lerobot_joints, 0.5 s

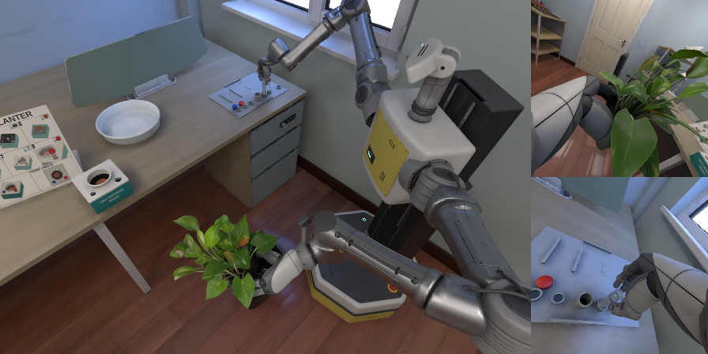R joints 19 122 -53 117 61 -53 109, 422 -716 855, 0 0 -100, 31 -95 0, 29, tips 15 28 134, 25 73 135, 7 73 135, -11 43 72. L joints 100 94 -98 133 -152 61 -10, 619 334 982, 78 -45 -43, -50 -87 0, 72, tips 12 -8 134, 25 -100 137, 8 -92 135, -11 -47 60. Torso joints 556. Base. Camera 610 656 1681, -10 -65 -75, -99 13 1
{"right_j1.pos": 18.5, "right_j2.pos": 121.7, "right_j3.pos": -52.5, "right_j4.pos": 117.5, "right_j5.pos": 61.0, "right_j6.pos": -52.8, "right_j7.pos": 109.3, "right_grip.pos": 28, "right_thumb_x.pos": 14.8, "right_thumb_y.pos": 27.6, "right_thumb_z.pos": 133.9, "right_index_x.pos": 25.5, "right_index_y.pos": 72.5, "right_index_z.pos": 135.5, "right_middle_x.pos": 6.7, "right_middle_y.pos": 72.5, "right_middle_z.pos": 135.2, "right_ring_x.pos": -10.7, "right_ring_y.pos": 43.3, "right_ring_z.pos": 71.5, "left_j1.pos": 100.3, "left_j2.pos": 94.1, "left_j3.pos": -98.3, "left_j4.pos": 132.7, "left_j5.pos": -151.7, "left_j6.pos": 61.3, "left_j7.pos": -10.3, "left_grip.pos": 69, "left_thumb_x.pos": 11.7, "left_thumb_y.pos": -8.2, "left_thumb_z.pos": 133.7, "left_index_x.pos": 24.9, "left_index_y.pos": -99.9, "left_index_z.pos": 137.3, "left_middle_x.pos": 7.6, "left_middle_y.pos": -92.0, "left_middle_z.pos": 135.2, "left_ring_x.pos": -10.7, "left_ring_y.pos": -47.0, "left_ring_z.pos": 60.2, "t1.pos": 556.0, "forward.pos": 0.0, "left.pos": 0.0, "turn_left.pos": 0.0}

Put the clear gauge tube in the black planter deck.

{"right_j1.pos": 18.5, "right_j2.pos": 121.7, "right_j3.pos": -52.6, "right_j4.pos": 117.5, "right_j5.pos": 61.0, "right_j6.pos": -52.8, "right_j7.pos": 109.4, "right_grip.pos": 14, "right_thumb_x.pos": 16.1, "right_thumb_y.pos": 33.2, "right_thumb_z.pos": 134.0, "right_index_x.pos": 25.5, "right_index_y.pos": 62.9, "right_index_z.pos": 135.5, "right_middle_x.pos": 6.7, "right_middle_y.pos": 62.9, "right_middle_z.pos": 135.3, "right_ring_x.pos": -10.7, "right_ring_y.pos": 43.4, "right_ring_z.pos": 72.0, "left_j1.pos": 100.4, "left_j2.pos": 94.2, "left_j3.pos": -98.2, "left_j4.pos": 132.7, "left_j5.pos": -151.7, "left_j6.pos": 61.4, "left_j7.pos": -10.4, "left_grip.pos": 54, "left_thumb_x.pos": 5.7, "left_thumb_y.pos": -24.2, "left_thumb_z.pos": 131.7, "left_index_x.pos": 24.9, "left_index_y.pos": -99.8, "left_index_z.pos": 137.3, "left_middle_x.pos": 8.1, "left_middle_y.pos": -78.1, "left_middle_z.pos": 133.2, "left_ring_x.pos": -10.7, "left_ring_y.pos": -47.0, "left_ring_z.pos": 60.2, "t1.pos": 556.1, "forward.pos": 0.0, "left.pos": 0.0, "turn_left.pos": 0.0}
